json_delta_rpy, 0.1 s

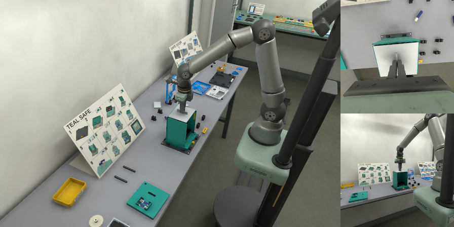R 452 132 205, 0 0 -100, 0 -100 0, 3. Camera 50 1105 989, 35 -71 -61, -89 -46 3

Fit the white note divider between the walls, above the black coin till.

{"arm": {"position": {"x": -0.2, "y": -0.2, "z": -4.1}, "rotation": {"roll": 0.1, "pitch": 0.2, "yaw": 0.1}, "grip": 0.00}}
